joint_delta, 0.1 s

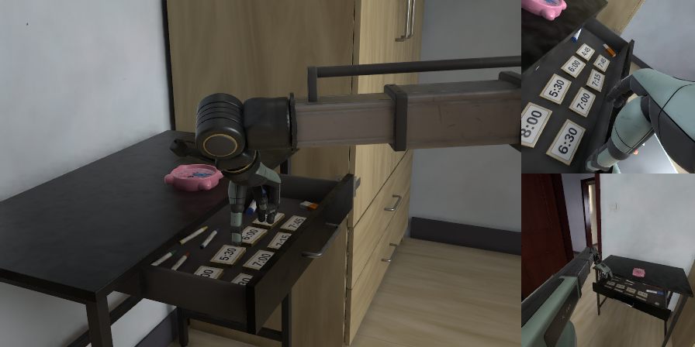R joints -69 88 146 115 -33 -104 114, 371 547 126, 0 0 -100, 66 -75 0, 85, tips 15 -3 124, 23 97 126, 6 96 126, -10 40 66. Torso joints 496. Camera -449 830 521, 89 -33 -33, -35 -94 -2

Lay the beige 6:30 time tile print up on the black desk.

R501498501501500502500501t500499500i500500500m500501500r500500500
